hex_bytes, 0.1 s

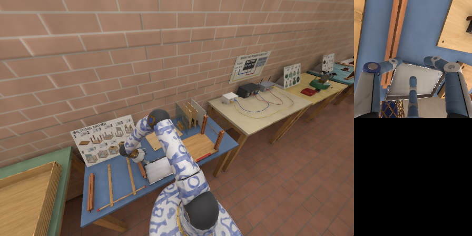R -244 819 454, 18 94 30, 91 -27 30, 54, tips 0 -35 147, 30 18 147, -30 18 147. Base. Camera 1617, 0 67 74, 100 0 0

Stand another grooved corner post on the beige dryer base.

85C78081C89776F7529E7800800800800800800800800800800800800
